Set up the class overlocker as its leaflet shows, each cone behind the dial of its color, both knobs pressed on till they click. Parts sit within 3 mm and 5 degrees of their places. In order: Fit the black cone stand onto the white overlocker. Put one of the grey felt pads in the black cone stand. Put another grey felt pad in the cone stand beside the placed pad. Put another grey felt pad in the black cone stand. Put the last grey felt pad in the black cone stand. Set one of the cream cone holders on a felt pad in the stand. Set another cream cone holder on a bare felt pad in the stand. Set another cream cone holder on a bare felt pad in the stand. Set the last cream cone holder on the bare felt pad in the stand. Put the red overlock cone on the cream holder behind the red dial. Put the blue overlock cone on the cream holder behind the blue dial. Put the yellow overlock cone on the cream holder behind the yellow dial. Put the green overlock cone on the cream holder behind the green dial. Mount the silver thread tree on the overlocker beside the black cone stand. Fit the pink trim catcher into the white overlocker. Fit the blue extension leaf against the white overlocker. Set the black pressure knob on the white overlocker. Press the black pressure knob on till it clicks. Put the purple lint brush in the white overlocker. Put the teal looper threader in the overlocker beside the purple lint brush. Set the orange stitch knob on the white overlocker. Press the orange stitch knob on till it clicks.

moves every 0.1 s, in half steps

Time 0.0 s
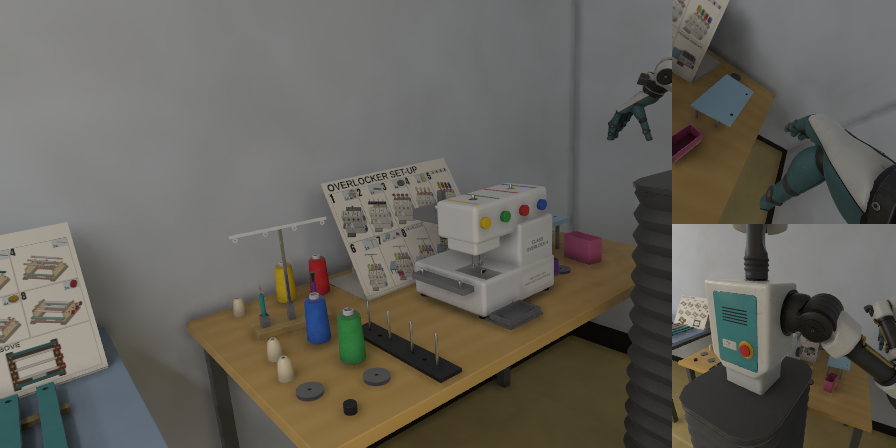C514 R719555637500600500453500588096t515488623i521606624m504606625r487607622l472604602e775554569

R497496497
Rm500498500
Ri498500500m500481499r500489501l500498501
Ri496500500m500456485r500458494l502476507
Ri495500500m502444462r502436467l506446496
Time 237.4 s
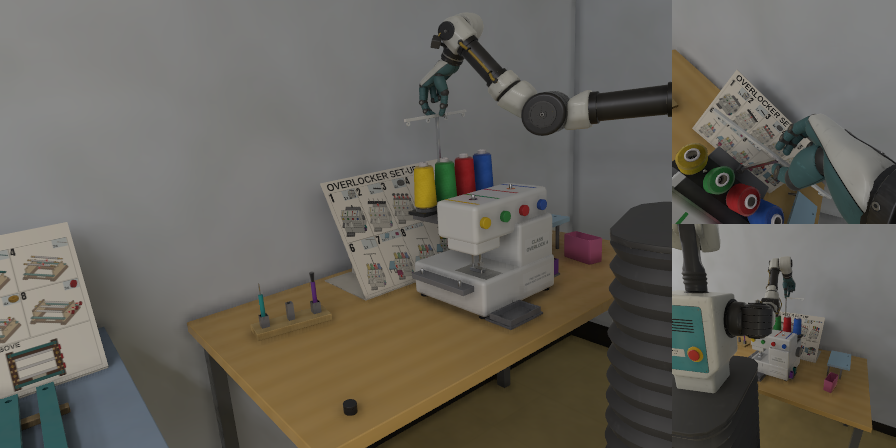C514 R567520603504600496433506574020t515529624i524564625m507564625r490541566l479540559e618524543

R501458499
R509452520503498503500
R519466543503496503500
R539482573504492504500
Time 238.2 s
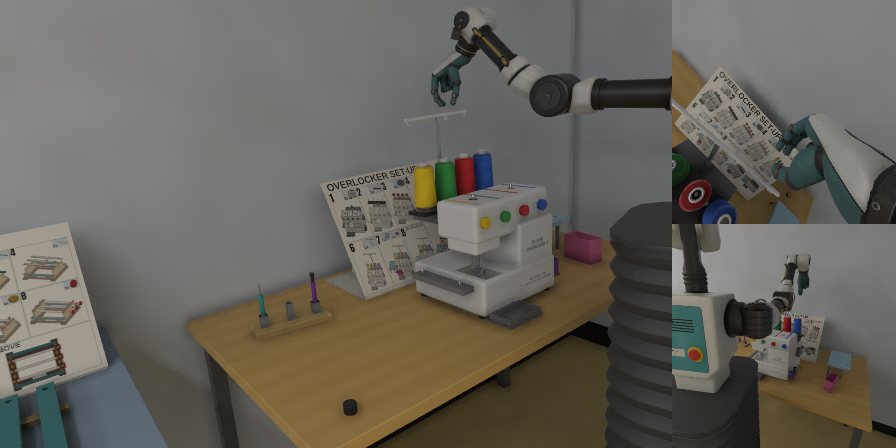C514 R581515625501600499425501566020t515529624i524564625m507564625r490541566l479540559e630515556

R595542557503476506500
R599552544502476504500
R600556534502476504500
R601564524502474504500
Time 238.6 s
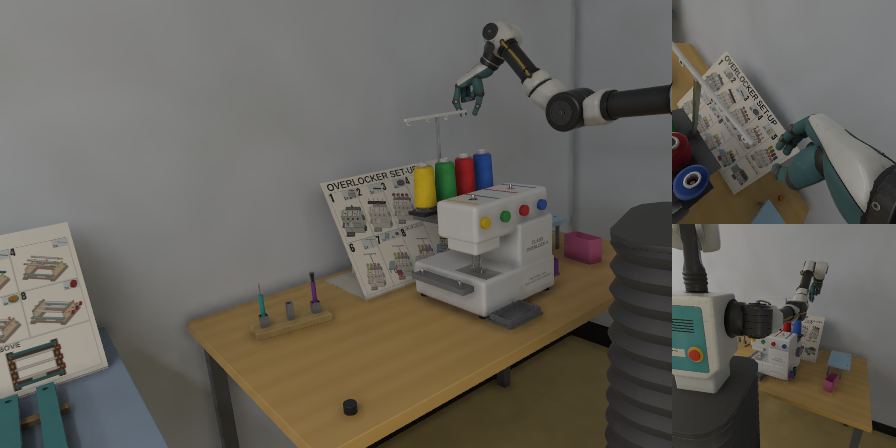C514 R600525635497600500415498553020t515529624i524564625m507564625r490541566l479540559e645527566

R601566516502474504500
R601572507502474504500
R598572502500476506500
R596576495500474506500
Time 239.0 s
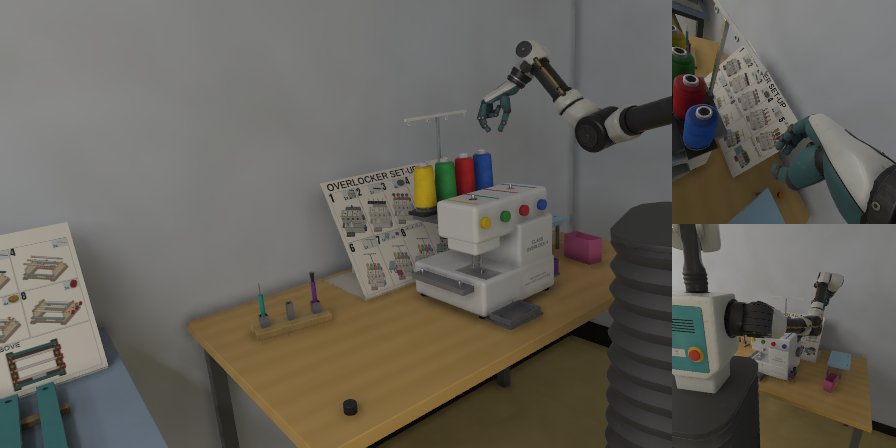C514 R619540638494600501407494537020t515529624i524564625m507564625r490541566l479540559e668541572

R592576491500474506500
R592578485500474506500
R590580481500474506500
R587580478500476506500
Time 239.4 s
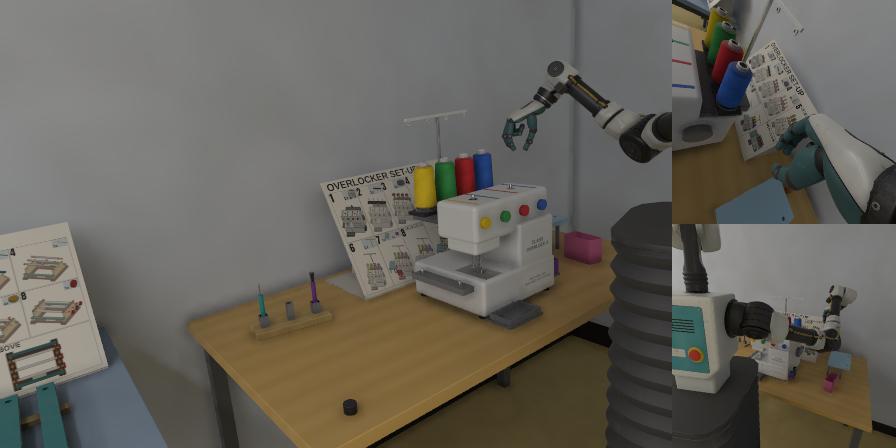C514 R637556636491600501402491520020t515529624i524564625m507564625r490541566l479540559e696548570

R587582475499476504500
R584584472499474504500
R583584471500474506500
R580584468500474506500
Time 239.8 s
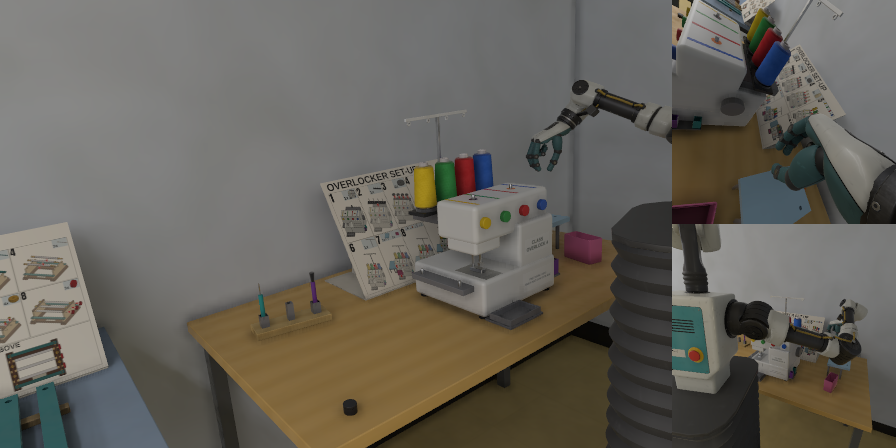C514 R654573631488599499401488503020t515529624i524564625m507564625r490541566l479540559e721544565

R578584467500476506500
R576588464499474504500
R573590464499474504500
R568594463499472504500
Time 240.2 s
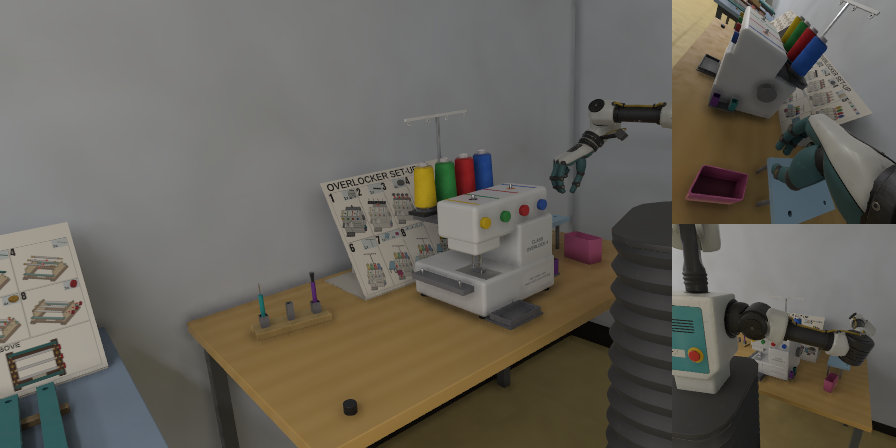C514 R669590625485599497402485486020t515529624i524564625m507564625r490541566l479540559e731537561

R564594464502474504500
R553590468502474504500
R542580474500476503500
R521556481499482501500
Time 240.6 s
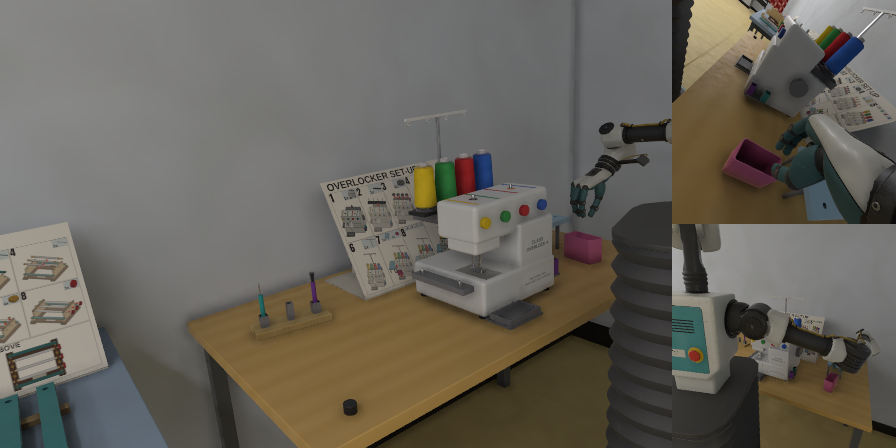C514 R680609620483598494407482469020t515529624i524564625m507564625r490541566l479540559e730545559

R507532490500490500500
R501512496500496500500
hold
hold
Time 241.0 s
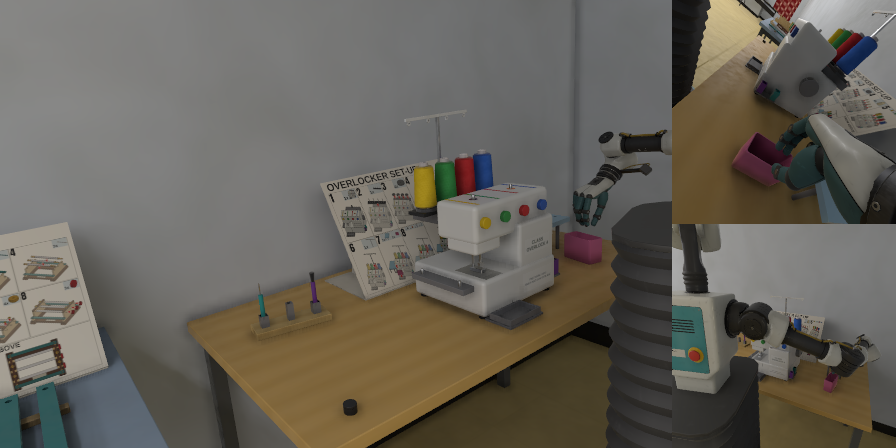C514 R681613619482598493408481465020t515529624i524564625m507564625r490541566l479540559e727550559

hold
R498514496501500499500
R497534497t500503500i500497500m500497500
R497550497t500505499i500497499m500497499
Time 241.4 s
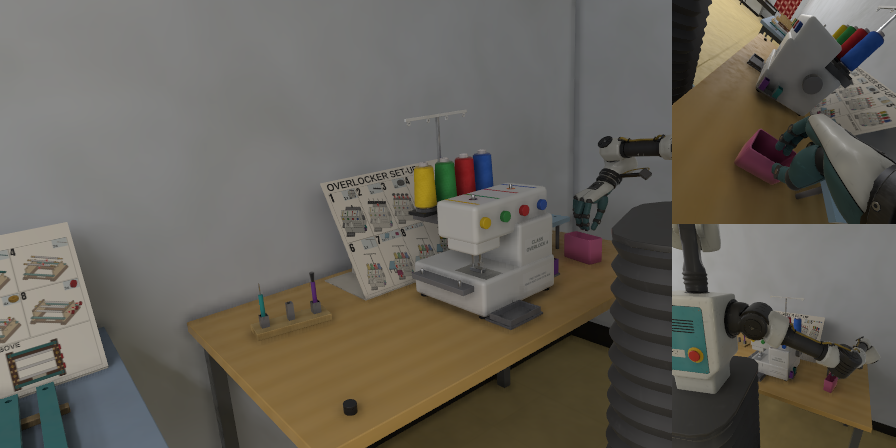C514 R681618619483598493408482465017t515531624i524563626m507563625r490541566l479540559e725552559

R499550499t500503500i500497500m500497500
R500538497t500506499i500497499m499497499r500500499
R498522496t500498500i500501500m500501500r500499500
R498506496501500499500t500505499i500498499m500497499r500500499
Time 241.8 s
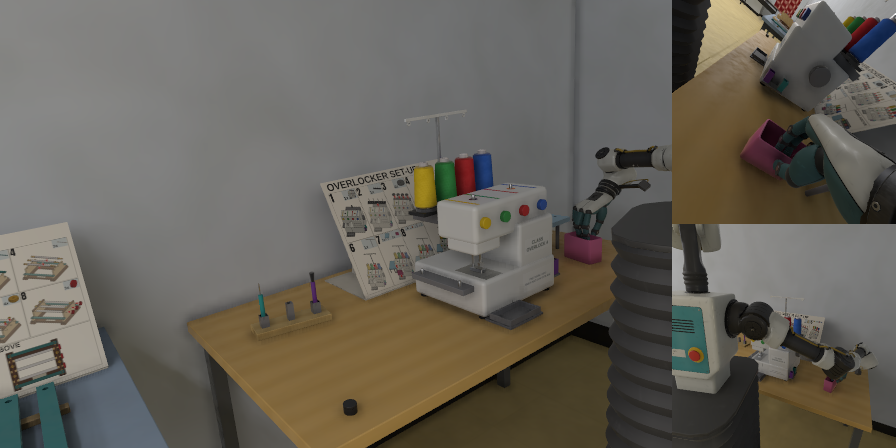C514 R681625619483598493408481465012t515534624i524561625m506561625r490540566l479540559e719557559

Rt499498501i500501501m500501501r500500501
hold
Rt500502501i500497501m500496501
Rt500504500i500495500
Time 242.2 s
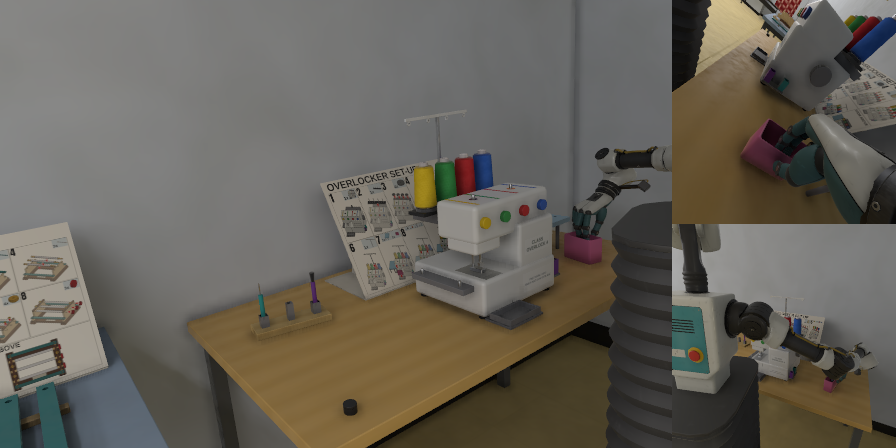C514 R681626619483598494408482465009t515535625i524560626m506559626r490540566l479540559e719558559

R500496497t500505500i500494500m500494500
Rt500505500i500494500m500494500
Rt500504500i500494500m500495500
Rt500501499i500497499m500499499
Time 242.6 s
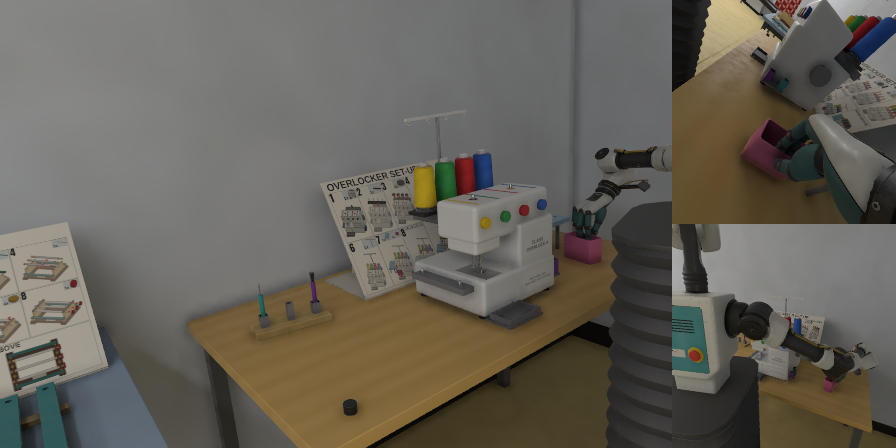C514 R680626619483598494408482465000t515538625i524554626m507553626r490540566l479540559e719558559

Rt501508497i499496498m499496497r500500499
Rt502516493i498494496m499493495r500500497l500500497
Rt502521491i498492496m499491495
Rt502519492r500500497
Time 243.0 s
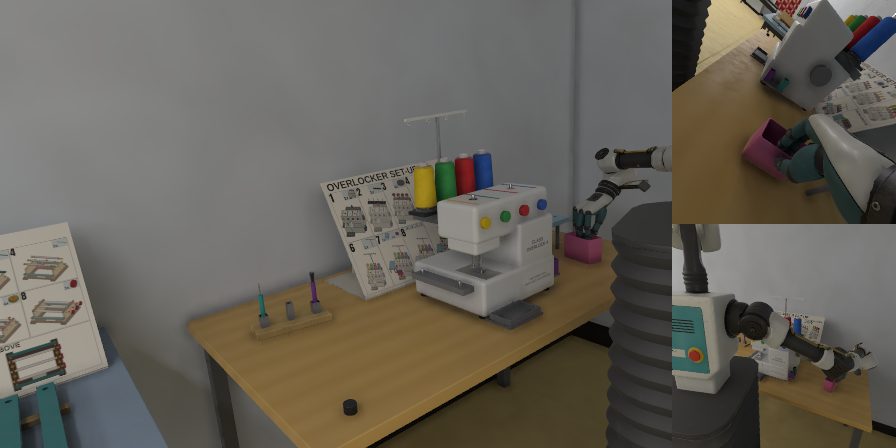C514 R681626619483598494408482465000t515541623i524553625m506553625r490540564l479540557e719558559

Rt502518493i498491497r500500497l501500498
Rl501501498
Ri497491496r500500497l500501498
hold
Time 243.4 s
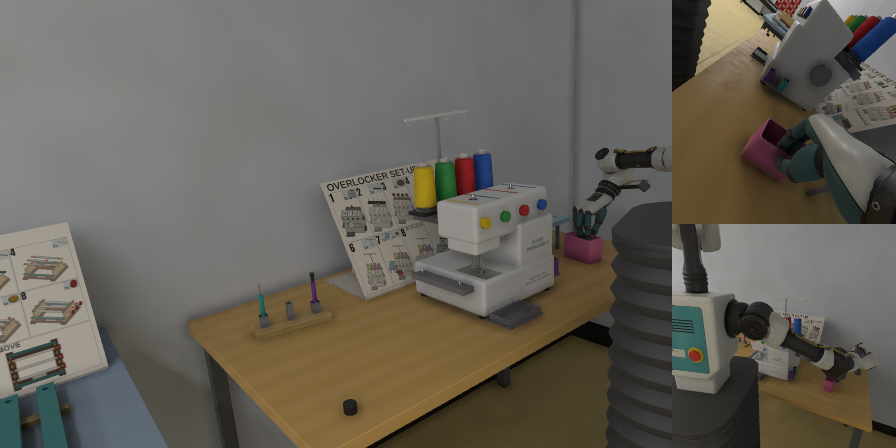C514 R681626619483598494408482465000t515540624i523553625m506553625r491540561l479541554e719558559

R500484497r500500497l500500498
R500466497
R494440497500500500500
R482416496499500501500r499501498l500501498
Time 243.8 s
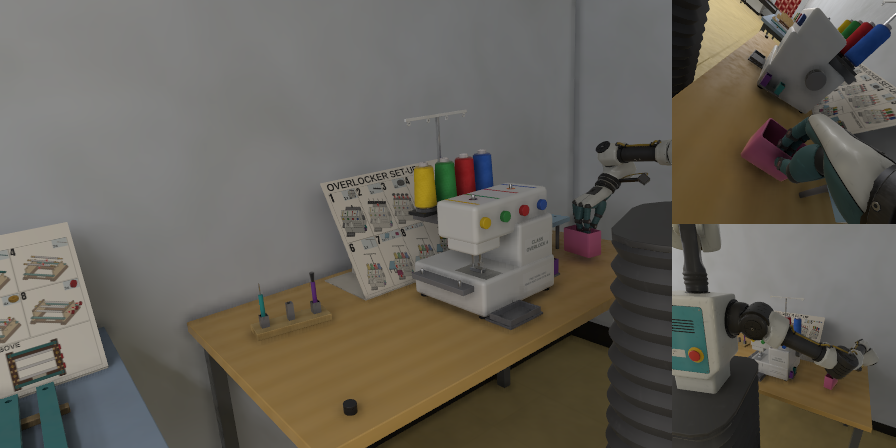C514 R680619619483598494408482465000t515541624i523553625m506553625r491540558l479540553e722555559

R466398495496500502500
R457392493
R449392487
R444394483499500501500r500502499
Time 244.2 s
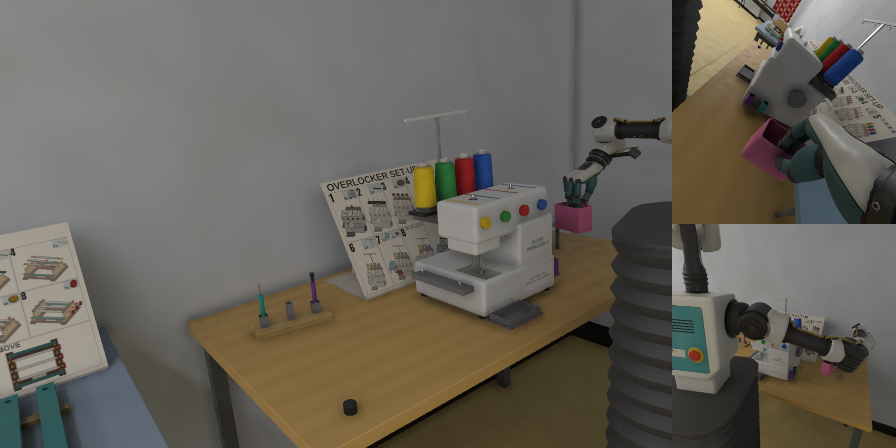C514 R671598618483598492408481465000t515541624i523554625m506553625r490541557l478541551e728544560

R440396479497500503500
R437402476
R434402471
R431406465499500501500
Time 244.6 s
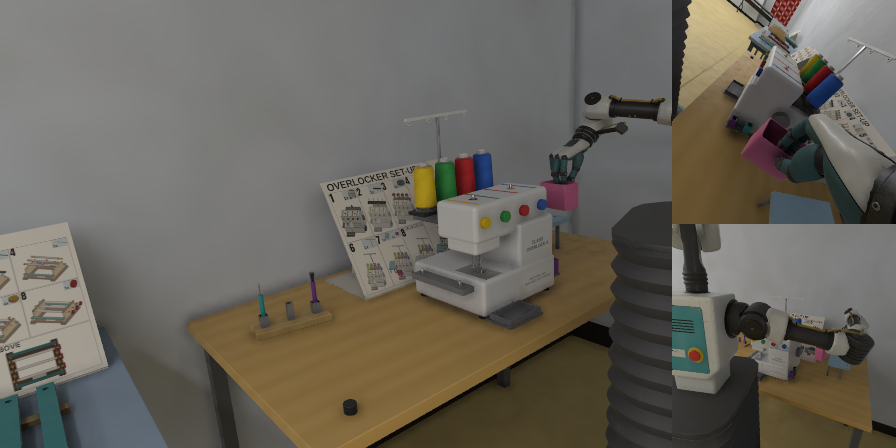C514 R659580613482598491408480465000t515541624i523554625m506553625r490543556l478541551e730536562

R430410461497500500500
R430414458
R428418454
R427420449499500501500
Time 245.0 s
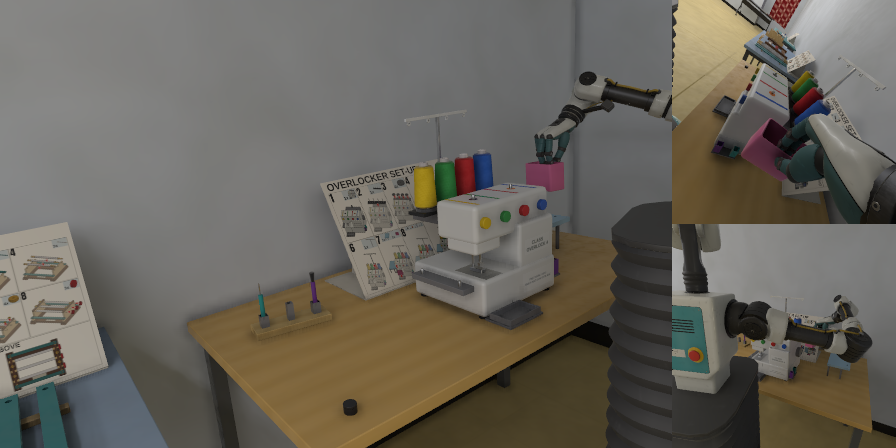C514 R645564605483598490408480466000t515541624i523554625m506553625r490543556l478541551e727536564

R425424445
R424428441
R422432437499500499500
R422436434t501517493
